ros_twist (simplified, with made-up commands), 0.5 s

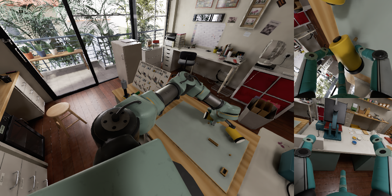R 272 -545 279, 95 10 -29, 2 -97 -26, 142, tips 0 -82 147, 71 41 147, -71 41 147. L 679 292 101, 47 35 -81, -65 -48 -59, 52, tips 0 41 147, 23 -20 144, -23 -19 144. Base. Head 66 41. Camera 61 75 671, 30 69 -66, 92 -40 0

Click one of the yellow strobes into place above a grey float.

right_twist: {linear: {x: 0.000, y: 0.001, z: 0.001}, angular: {x: 0.00, y: 0.00, z: 0.00}}
right_gripper: {position: 0.142}
right_thumb: {thumb_x: 0.000, thumb_y: 0.000, thumb_z: 0.000}
right_index: {index_x: 0.000, index_y: 0.000, index_z: 0.000}
right_middle: {middle_x: 0.000, middle_y: 0.000, middle_z: 0.000}
left_twist: {linear: {x: -0.133, y: 0.159, z: 0.066}, angular: {x: -0.11, y: 0.07, z: 0.33}}
left_gripper: {position: 0.037}
left_thumb: {thumb_x: 0.000, thumb_y: 0.000, thumb_z: 0.000}
left_index: {index_x: 0.003, index_y: 0.006, index_z: 0.001}
left_middle: {middle_x: -0.004, middle_y: 0.005, middle_z: 0.001}
cmd_vel: {linear: {x: 0.000, y: 0.000}, angular: {z: 0.000}}
head: {pan: 0.00, tilt: 0.00}
